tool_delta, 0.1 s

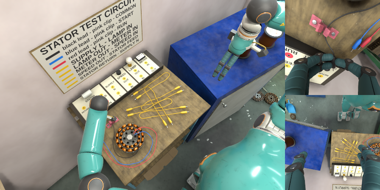R 303 595 441, 0 100 0, -68 0 -73, 126, tips 0 -75 146, 12 74 147, -12 74 147. L -250 900 337, -27 96 9, -33 0 -94, 4, tips 0 14 130, 12 -6 131, -12 -7 132. Base. Camera 942, -3 88 46, 100 3 0

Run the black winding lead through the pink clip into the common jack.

R500500500 L474506495498488494496t500485490i500509495m500516489 B500500500
